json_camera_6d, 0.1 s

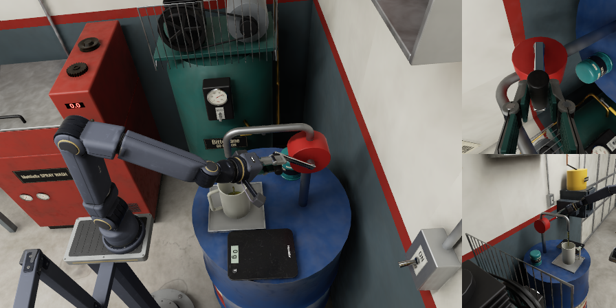R 124 26 936, 79 -9 61, -44 60 66, 22. Camera 1073, -9 -66 -75
{"arm": {"position": [0.124, 0.026, 0.936], "rotation": [0.423, 0.794, -0.436, -0.443, 0.601, 0.665], "gripper": 0.022}}

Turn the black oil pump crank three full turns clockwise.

{"arm": {"position": [0.186, -0.009, 0.896], "rotation": [0.440, 0.766, -0.469, -0.321, 0.622, 0.714], "gripper": 0.012}}
